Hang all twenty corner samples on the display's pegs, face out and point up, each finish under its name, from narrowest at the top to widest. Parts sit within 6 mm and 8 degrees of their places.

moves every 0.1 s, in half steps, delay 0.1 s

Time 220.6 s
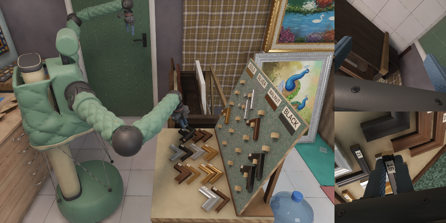C532 R530711534534594500567476570015e463643421 L426618729500600500452500588110e306597754

R555444419498502476500
R556442421498502476500
R558442420499500475500
R556442421499500475500
R555442419498500476500e471560494
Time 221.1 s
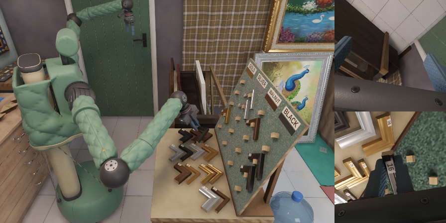C532 R546696513553585500561462570015e448675411 L426618729500600500452500588110e307597754

R554442422499500478500
R554440422499500478500
R554440422498502476500
R555438419499502475500e486528499
R553440420499500475500e488522500
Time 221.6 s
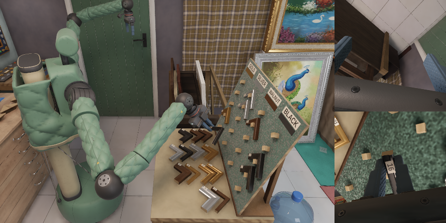C532 R563680489571571500551449570015e440694411 L426618729500600500452500588110e307597754

R552440421498500476500e495518503
R551438424499500478500e497512502
R553438423500500477500e499508503
R553438423499500475500e501504502
R549440425499502475500e504500502
